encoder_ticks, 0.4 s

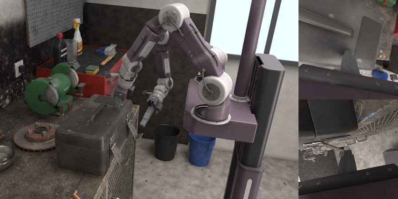R joints 29 71 123 92 53 -118, 354 -111 59, 28 75 -59, -4 -61 -79, 0. L joints -17 33 117 61 16 -41, 461 0 195, 29 -34 -89, -6 -94 34, 0. Torso joints 788. Camera 148 1261 797, 12 -91 -40, -98 -16 7
2375,2858,3449,3100,2650,705,0,1857,2420,3375,2744,2229,1578,0,788

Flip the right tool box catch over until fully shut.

2355,2913,3393,3123,2650,703,0,1859,2440,3368,2777,2229,1541,0,787
